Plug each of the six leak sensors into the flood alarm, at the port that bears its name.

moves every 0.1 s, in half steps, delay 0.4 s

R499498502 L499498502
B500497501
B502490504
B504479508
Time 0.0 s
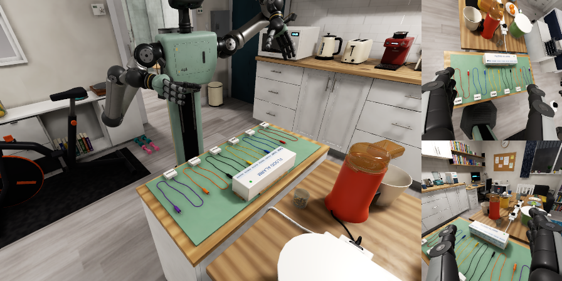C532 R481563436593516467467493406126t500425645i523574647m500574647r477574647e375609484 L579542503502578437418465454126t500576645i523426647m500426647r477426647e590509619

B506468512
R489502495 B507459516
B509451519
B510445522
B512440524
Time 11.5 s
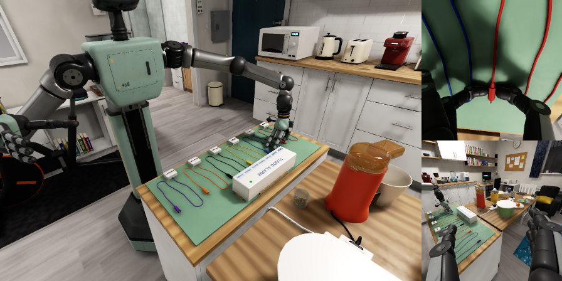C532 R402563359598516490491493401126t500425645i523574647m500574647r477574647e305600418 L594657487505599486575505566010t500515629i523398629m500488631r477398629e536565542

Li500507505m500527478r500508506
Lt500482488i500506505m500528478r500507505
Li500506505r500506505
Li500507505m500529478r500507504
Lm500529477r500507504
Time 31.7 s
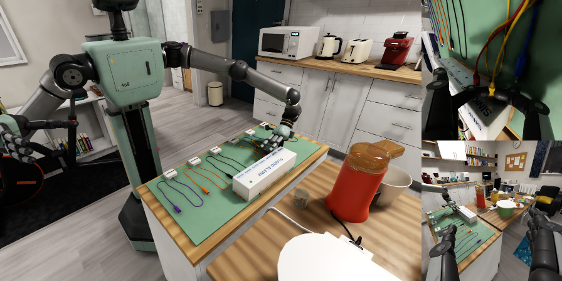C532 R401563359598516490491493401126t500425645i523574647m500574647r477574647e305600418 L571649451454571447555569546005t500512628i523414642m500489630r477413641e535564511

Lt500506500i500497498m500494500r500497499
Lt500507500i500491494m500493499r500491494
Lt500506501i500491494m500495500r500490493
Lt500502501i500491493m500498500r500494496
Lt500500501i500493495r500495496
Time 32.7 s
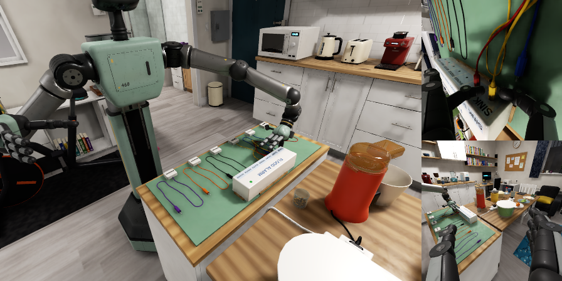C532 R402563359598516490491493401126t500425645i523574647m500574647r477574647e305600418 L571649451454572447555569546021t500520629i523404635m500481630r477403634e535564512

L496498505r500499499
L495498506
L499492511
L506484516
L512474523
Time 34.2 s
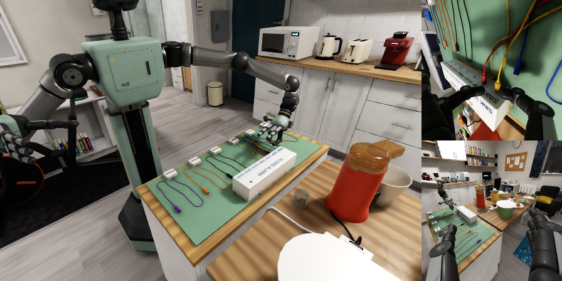C532 R402563359598516490491493401126t500425645i523574647m500574647r477574647e305600418 L569639457460576449560564549021t500520629i523398629m500481630r477399631e538557537

L406488451513498471500
L408496447517500473500
L415504441521500479500
L421512438523498484500e507500384
L429520439524498487500
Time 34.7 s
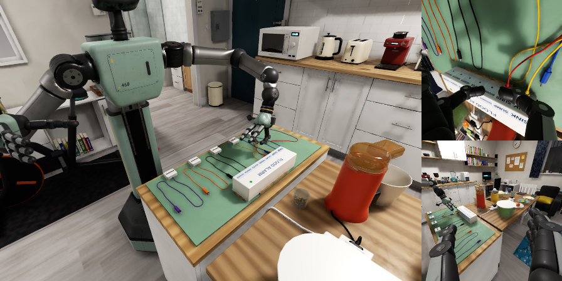C532 R402563359598516490491493401126t500425645i523574647m500574647r477574647e305600418 L552634449479586454572546553021t500520629i523398629m500481630r477399631e537556549

L437522445523500488500e490492372
L448524454519500491500e484488390
L457524460515500491500e480482403
L468524470511498494500e480484423
L478520477507498494500e482494443
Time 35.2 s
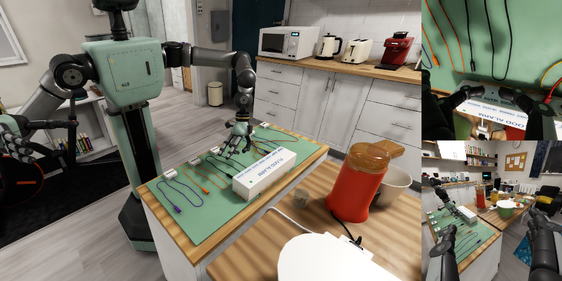C532 R402563359598516490491493401126t500425645i523574647m500574647r477574647e305600418 L528638432497596474577519561021t500520629i523398629m500481630r477399631e538556519

L485516484504500495500e486502463
L490510493e491502476
L496504498
L497500501500500500500
hold
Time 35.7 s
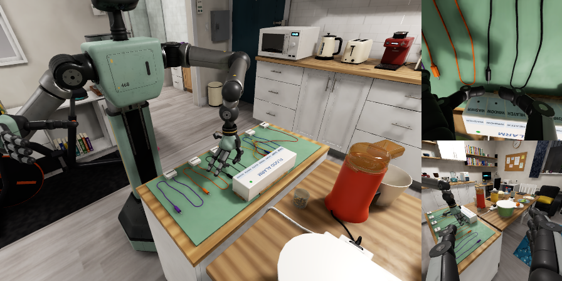C532 R401563359598516490491493401126t500425645i523574647m500574647r477574647e305600418 L519643423503599485578507563021t500520629i523398629m500481630r477399631e533553502

hold
L501498503
hold
hold
hold
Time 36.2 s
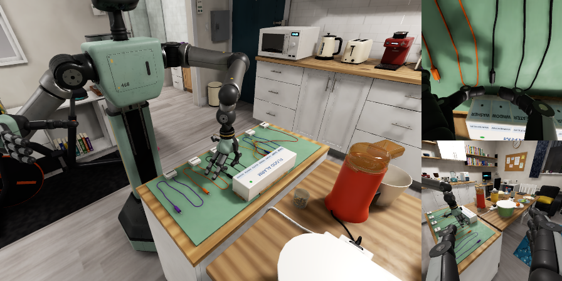C532 R401563359598516490491493401126t500425645i523574647m500574647r477574647e305600418 L517645421504599486578506563021t500520629i523398629m500481630r477399631e532554499

hold
hold
L501500503
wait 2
L501498503
hold
L501500503
L499506502500498500500
L497516501500496500500
L498526499500494500500
L498534499500494500500
L498534499
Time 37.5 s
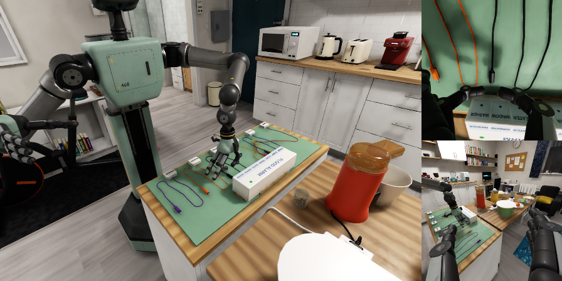C532 R401563359598516490491493401126t500425645i523574647m500574647r477574647e305600418 L518645421504599486578506563021t500520629i523398629m500481630r477399631e532554499

L499532502498498499500
L501524503
L501518503
L499512502
L499506502
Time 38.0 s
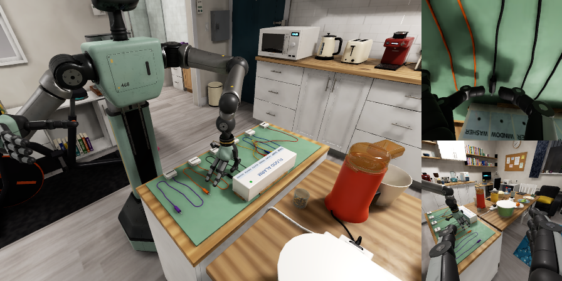C532 R401563359598516490491493401126t500425645i523574647m500574647r477574647e305600418 L517653421505599487575505566021t500520629i523398629m500481630r477399631e531558498

L499502502
hold
hold
Lt500500501
Lr500498498
Lt500497501m500503501
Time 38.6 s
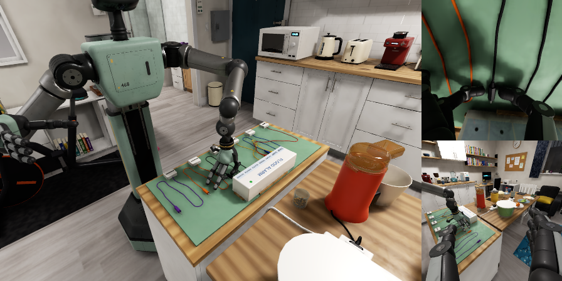C532 R401563359598516490491493401126t500425645i523574647m500574647r477574647e305600418 L517657421506599486575505566021t500520628i523398629m500481630r477399631e531561497

Lt500496501m500504501
Lm500505500r500498498
Lt500496501m500505500
Lt500497500m500505499
Lt500497500m500505500
Lt500496500m500502500
Lt500497498i500501501m500507496r500498498
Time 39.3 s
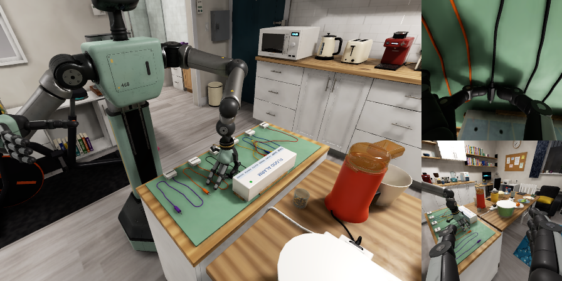C532 R401563359598516490491493401126t500425645i523574647m500574647r477574647e305600418 L518657421506599486575505566013t500517629i523398629m500486631r477400631e531561497

Lt500489493i500502502m500518487r500501500
Lt500483488i500505504m500527477r500504503
Lt500482487i500506505m500528477r500506504
Lt500481488i500506505m500528478r500505504
Li500506505r500503502
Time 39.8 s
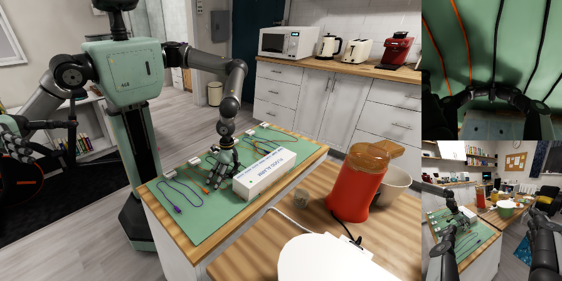C532 R401563359598516490491493401126t500425645i523574647m500574647r477574647e305600418 L517657421505599486575505566007t500515628i523398630m500490630r477401632e531561497

Li500506505
Li500506505m500529477r500502501
Li500506505r500503502
L501494503r500505503
L501488503500500500500
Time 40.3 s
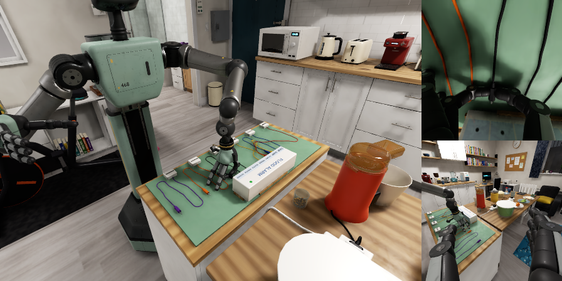C532 R401563359598516490491493401126t500425645i523574647m500574647r477574647e305600418 L517657421505599486575506566005t500513627i523403634m500490629r477409639e531561498

L499478502496500505500i500507505
L497466501490502513500r500503502
L496460500485502519500
L496464498482502525500
L495472496480502528500i500502501r500500499
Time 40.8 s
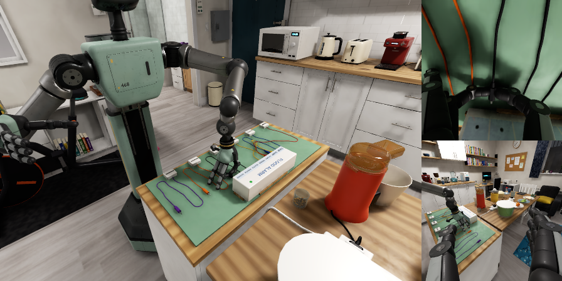C532 R401563359598516490491493401126t500425645i523574647m500574647r477574647e305600418 L517656421504599485575507566005t500513627i523407637m500490630r477414641e531560498

L495480491478502529500
L493490490479504528500i500502501r500500499
L496496489479504528500i500503502r500504502
L500500487479502528500i500503502r500506503e501520527
L502506486479502528500e498522519
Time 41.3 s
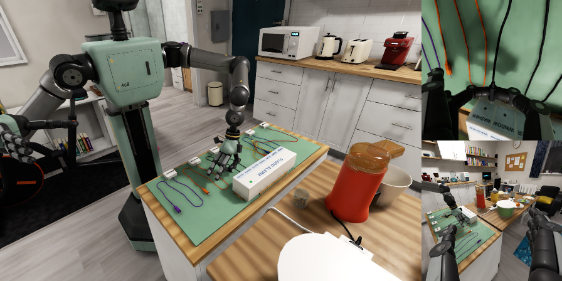C532 R401563359598516490491493401126t500425645i523574647m500574647r477574647e305600418 L516647419481593468571535561005t500513627i523413641m500490630r477416643e536561513

L504510486480502524500i500501500m500529476
L505514489485502519500
L506512492490500513500
L504508495494500508500i500503501
L503504497496500505500
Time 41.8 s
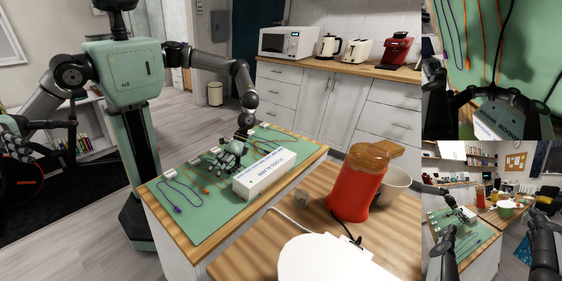C532 R401563359598516490491493401126t500425645i523574647m500574647r477574647e305600418 L515647415461580454562560551005t500513627i523416643m500490630r477421645e536565519

L501502498497500503500i500504502
Li500504502
hold
hold
hold
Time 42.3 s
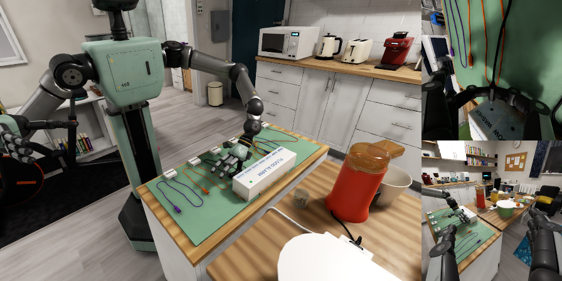C532 R401563359598516490491493401126t500425645i523574647m500574647r477574647e305600418 L517649412453572449556569546005t500513627i523419643m500490630r477422645e535570519

hold
L501498503
L504498502498498499500
L504498500496494498500
L505498498497494497500
L505496498497496497500
L507496494
L505498494
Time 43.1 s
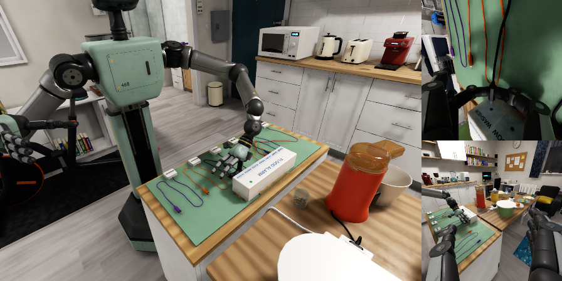C532 R401563359598516490491493401126t500425645i523574647m500574647r477574647e305600418 L517650412454571447556569546005t500513627i523422645m500490630r477422645e535570521

L506498492
L507498494
L507498494
L507498494
L510498493
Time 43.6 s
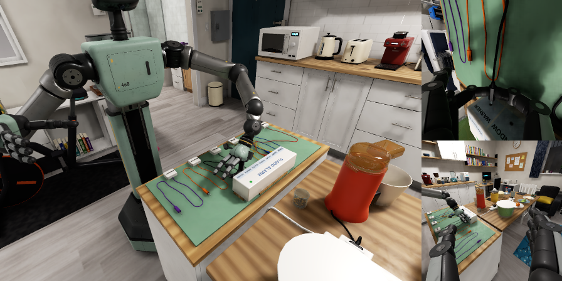C532 R401563359598516490491493401126t500425645i523574647m500574647r477574647e305600418 L519649411457571445556569546005t500513627i523422645m500490630r477422645e535570520

L511496490
L510496492
L513496491498498499500
L515496487
L515496487
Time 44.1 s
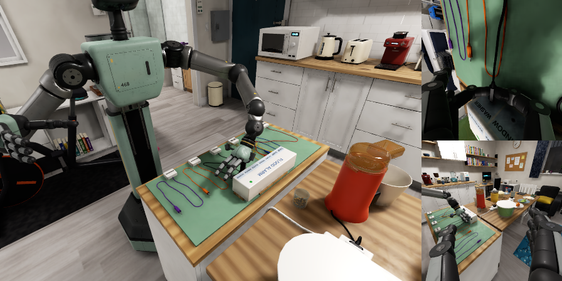C532 R401563359598516490491493401126t500425645i523574647m500574647r477574647e305600418 L520649409457571445556569546005t500513627i523422645m500490630r477422645e534570518

L514496489
L514494489
L502500501500500500500
L501498503
L502498501
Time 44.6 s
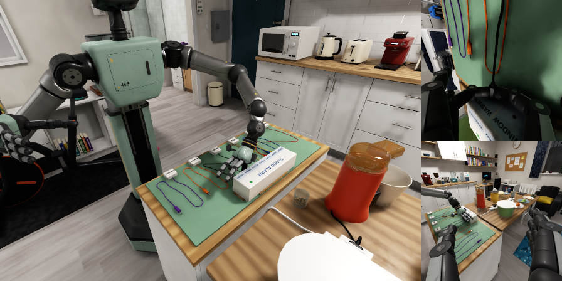C532 R401563359598516490491493401126t500425645i523574647m500574647r477574647e305599418 L522649407457571445555569546005t500513627i523422645m500490629r477422645e534570515

hold
hold
hold
L499498502
hold
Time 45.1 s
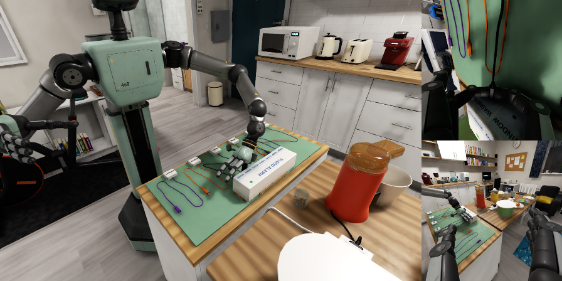C532 R402563359598516490491493401126t500425645i523574647m500574647r477574647e305599418 L521649407457571445555569546005t500513627i523422645m500490629r477422645e534570516

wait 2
Lt500483488m500528478
Lt500491495m500515491
L501498503498500499500t500501500m500501500
Lm500501500
Lm500500499
Lt500500499m500500499
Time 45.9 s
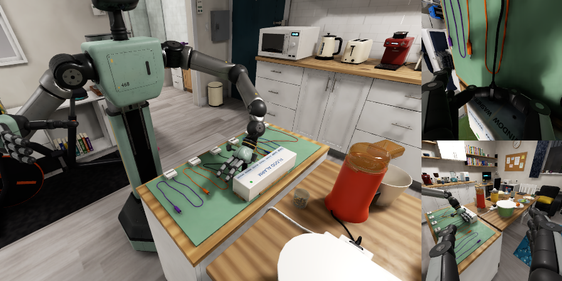C532 R401563359598516490491493401126t500425645i523574647m500574647r477574647e305600418 L521649407457571445555569546005t500513627i523422645m500490630r477422645e534570516

Lt500501499m500500499
L500498500t500505500i500497499m500495500r500497499
Lt500507501i500487493m500493500r500487493
L499498502i500485491m500493500r500486492
Lt500502501i500487492m500497500r500486492
Li500488491r500487491
Li500490492r500490492
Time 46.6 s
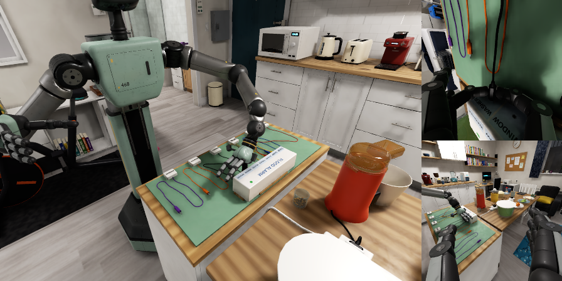C532 R401563359598516490491493401126t500425645i523574647m500574647r477574647e305600418 L522649407457571445556569546011t500516627i523421645m500487630r477421645e534570516

Lr500493494
Li500495496
Lt500499500
L498498504
L498498505r500499499
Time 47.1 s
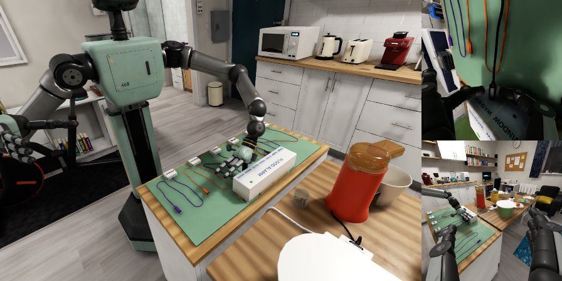C532 R401563359598516490491493401126t500425645i523574647m500574647r477574647e305600418 L522649407457571445556569546021t500521628i523401632m500482630r477401632e534570516

L497498507
L500494509
L505486513
L511476520
L515468529
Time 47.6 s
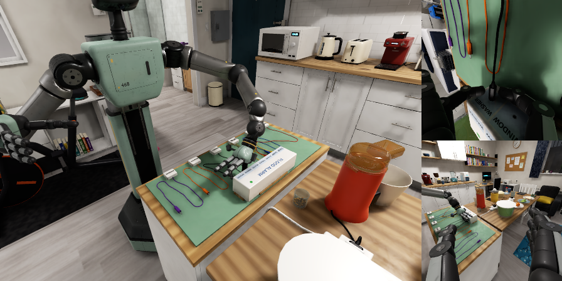C532 R401563359598516490491493401126t500425645i523574647m500574647r477574647e305600418 L521649408457571445556569546021t500520629i523397629m500482630r477398630e534570517

L511466529501500498500
L499470522502500496500
L481472509502500490500
L460474495505498485500
L438472483506498477500
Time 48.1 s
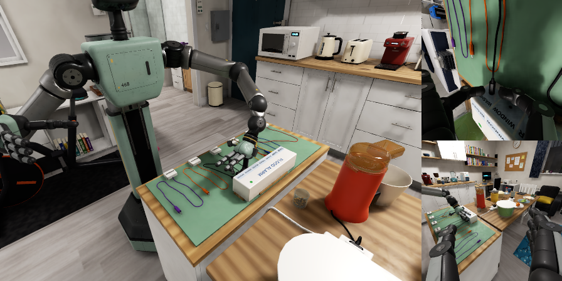C532 R401563359598516490491493401126t500425645i523574647m500574647r477574647e305600418 L524644413457571445556569546020t500520629i523397629m500482630r477397629e536567523

L420474472506500472500
L410478466510500469500
L406482460512498468500e486480406
L408486451513498471500e473474380
L412492447516498474500
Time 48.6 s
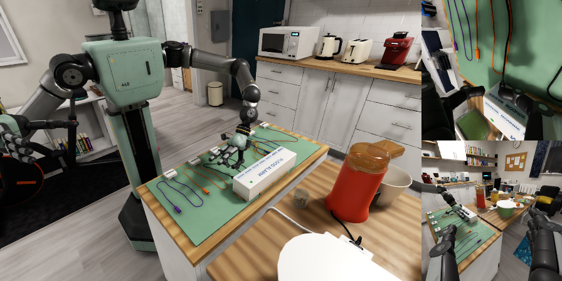C532 R402563359598516490491493401126t500425645i523574647m500574647r477574647e305600418 L514637411469579447564559549020t500520629i523397629m500482630r477397629e537564522

L418502443521500479500
L421510438525500483500
L431516435526498487500
L438522439525498489500
L448522450519498491500
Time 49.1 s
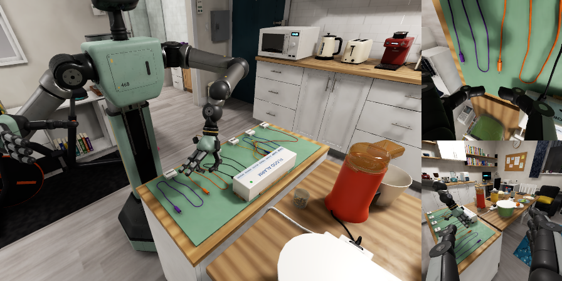C532 R401563359598516490491493401126t500425645i523574647m500574647r477574647e305600418 L490634399491590458576534556020t500520629i523397629m500482630r477397629e527558490

L456522458515500491500
L467522467512500492500
L474522475507500494500
L481516483504500495500
L489510491
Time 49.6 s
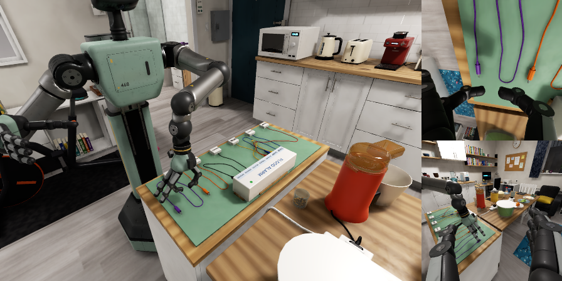C532 R401563359598516490491493401126t500425645i523574647m500574647r477574647e305600418 L473640383501598479577513562020t500520629i523397629m500482630r477397629e501556461

L495504496
hold
L499500502
hold
hold
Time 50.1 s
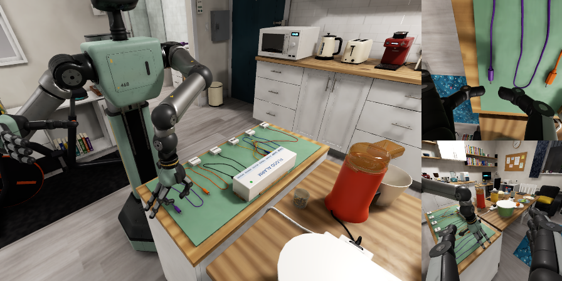C532 R401563359598516490491493401126t500425645i523574647m500574647r477574647e305600418 L467645377505599485578506562020t500520629i523397629m500482630r477397629e489557454

hold
L498502504500498500500
L497510503500496500500
L494522504502494501500
L492532503502492501500
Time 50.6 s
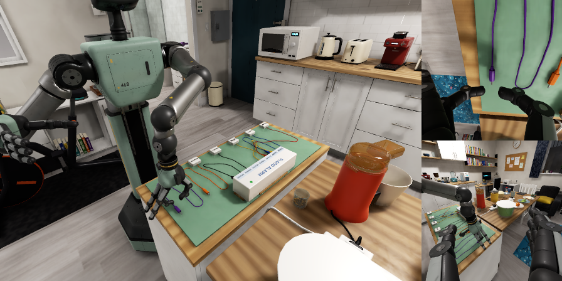C532 R401563359598516490491493401126t500425645i523574647m500574647r477574647e305600418 L467645377505599485578506562020t500520629i523397629m500482630r477397629e489557454

L494536504500494500500
L498532504
L501526503500498500500
L499520502
L498514504
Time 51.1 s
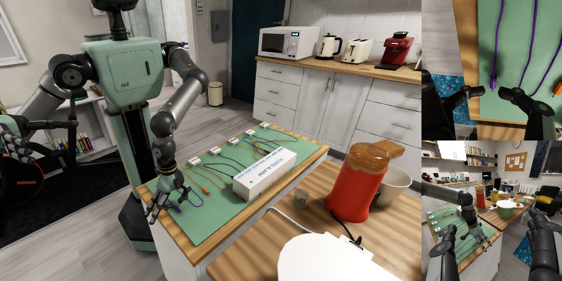C532 R401563359598516490491493401126t500425645i523574647m500574647r477574647e305600418 L465652377505599486575505566020t500520629i523397629m500482630r477397629e486561453

L500506504
L501502503
hold
Lt500501501
Lt500501502
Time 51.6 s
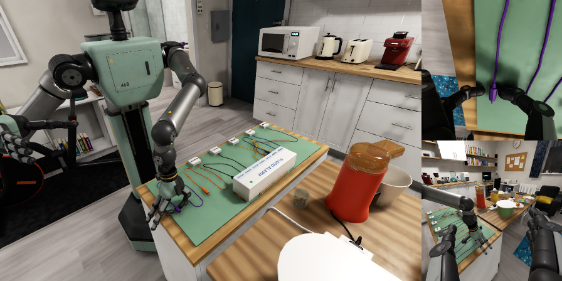C532 R401563359598516490491493401126t500425645i523574647m500574647r477574647e305600418 L466657377505599487574505567020t500519628i523397629m500482630r477397629e484564453

Lt500500502m500501501
Lt500496501m500504500
Lm500505500
Lm500505500
Lt500497500m500505500
Lm500505500
Lt500497501m500505500
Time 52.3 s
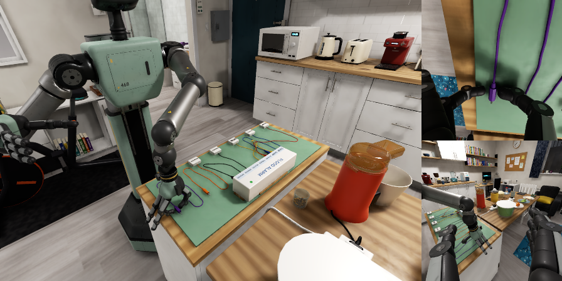C532 R401563359598516490491493401126t500425645i523574647m500574647r477574647e305600418 L466657377506599487574505567017t500518628i523397629m500483630r477397629e484564453

Lt500498499m500505497r500501501
Lt500490494i500503503m500516489r500505504
Lt500483489i500506505m500526479r500506505
Lt500482487i500508506m500527477r500506505
Lt500481488i500507505m500528478r500506505
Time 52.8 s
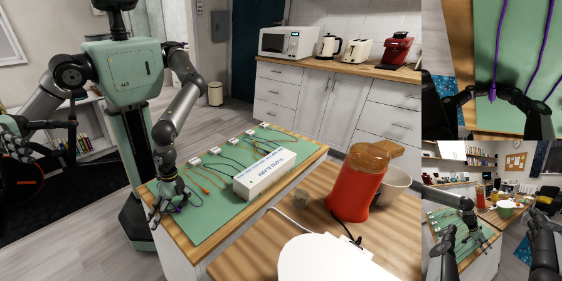C532 R401563359598516490491493401126t500425645i523574647m500574647r477574647e305600418 L466657377506599487574505567009t500516629i523397629m500489631r477397629e484564453

L498498504i500506505r500506505
Li500507504r500507505
Li500507504r500507504
Li500507504r500507504
L499496502i500507504r500507504
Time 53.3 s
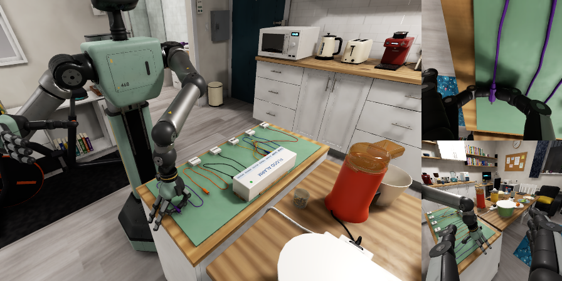C532 R401563359598516490491493401126t500425645i523574647m500574647r477574647e305600418 L466658377505599487574505567005t500514627i523406636m500491629r477405635e484564453

L500490504i500507504r500507504
L502478505497500501500i500507504r500507503
L507460508492500507500t500485491i500506503m500525482r500505503e543478513
L512446512490502513500t500488493i500507503m500521486r500507503
L520440520485502518500t500491496m500516491r500506503
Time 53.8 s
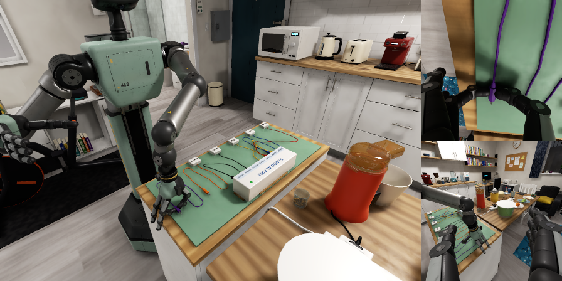C532 R401563359598516490491493401126t500425645i523574647m500574647r477574647e305600418 L465657377505599487574505567005t500513627i523415642m500491629r477415642e484564453

L527442528484502521500t500489494m500519488r500503501
L546448543483502523500t500488493i500500499m500520486
L564460558483502523500t500486491i500498499m500523483r500499499
L576474570484502521500t500484489m500525480r500498499
L581484574485504519500t500482487m500527477
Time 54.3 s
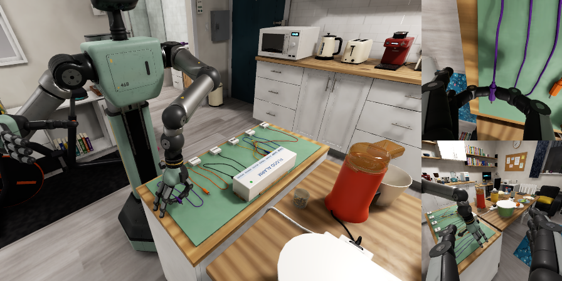C532 R401563359598516490491493401126t500425645i523574647m500574647r477574647e305600418 L469644380493597476573521565006t500514628i523425646m500491630r477425646e504559463

L581494572487504518500t500481487m500528476
L584498571488502517500t500480486m500530475e552508612
L585504569488502517500t500481487
L584506567488502517500
L587514566488500517500
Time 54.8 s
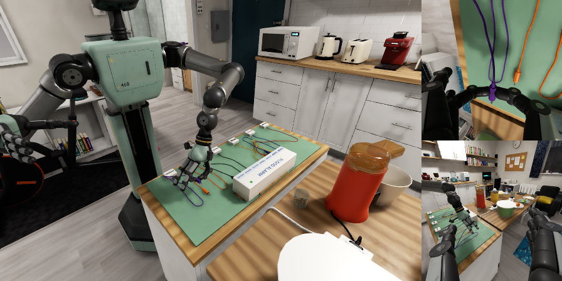C532 R402563359598516490491493401126t500425645i523574647m500574647r477574647e305600418 L487637395477590463569542559005t500514628i523423645m500491630r477423645e525562488

L585520561488500517500
L577526548489502515500
L563532535490502513500
L545534521491500511500
L533532510494500508500
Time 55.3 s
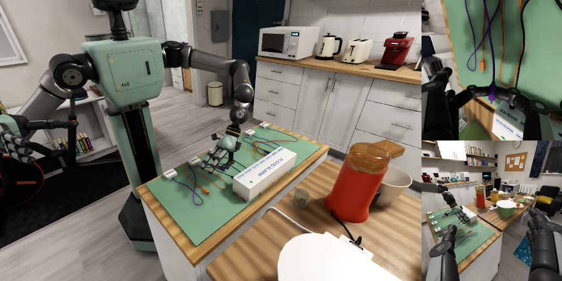C532 R401563359598516490491493401126t500425645i523574647m500574647r477574647e305600418 L513640415463580453562559552005t500513628i523423645m500491630r477423645e536566522

L520524505496500505500
L510516502497500503500
L504508502
L502504501499500502500
hold
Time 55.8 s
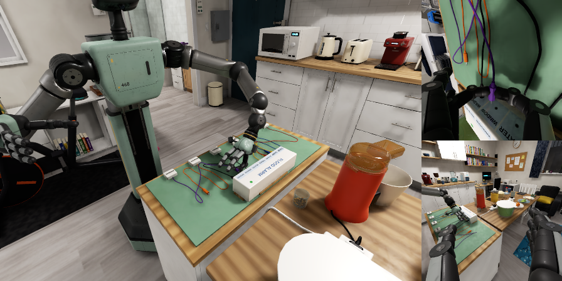C532 R402563359598516490491493401126t500425645i523574647m500574647r477574647e305599418 L525648420455573448556568546005t500513628i523423645m500491630r477423645e536570526

hold
hold
hold
hold
L502496501
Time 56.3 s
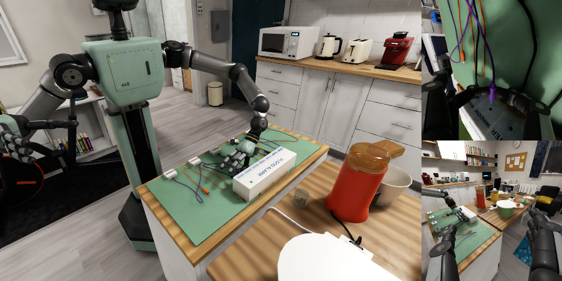C532 R401563359598516490491493401126t500425645i523574647m500574647r477574647e305600418 L525650420454572447556569546005t500513628i523423645m500491630r477423645e535571526

L503496497
L504496495
L506496496
L506496496
L504496495
L505498494
L505498494
L507498494
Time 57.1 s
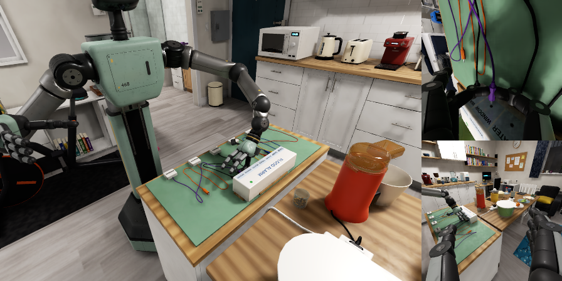C532 R401563359598516490491493401126t500425645i523574647m500574647r477574647e305600418 L527649419454572447556569546005t500513628i523423645m500491630r477423645e535570524

L508498493500498500500
L509496491
L511496490
L512496488
L511494490
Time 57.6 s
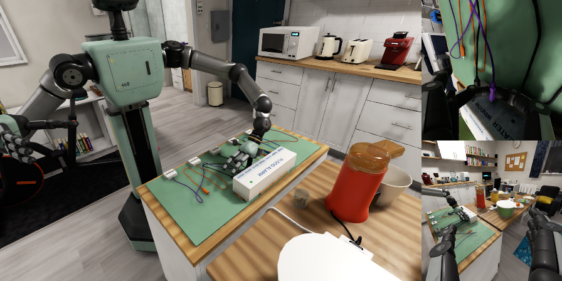C532 R401563359598516490491493401126t500425645i523574647m500574647r477574647e305600418 L528649417454572447555569546005t500513628i523423645m500491630r477423645e535570521

L515494487
L516494485
L499498502500500500500
hold
hold
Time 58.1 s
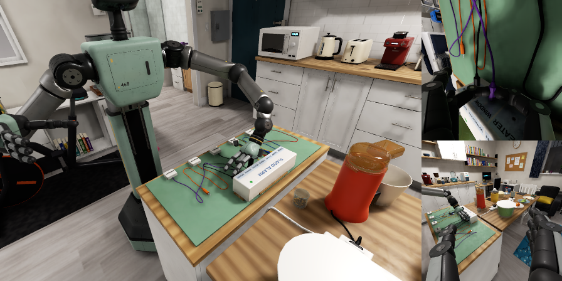C532 R401563360598516490491493401126t500425645i523574647m500574647r477574647e305599418 L529649416454572448555569547005t500513628i523423645m500491630r477423645e534570519

hold
hold
hold
L503496499498500499500t500482488i500501501m500528477r500501500
L504496495t500485491i500502501m500524482r500502501
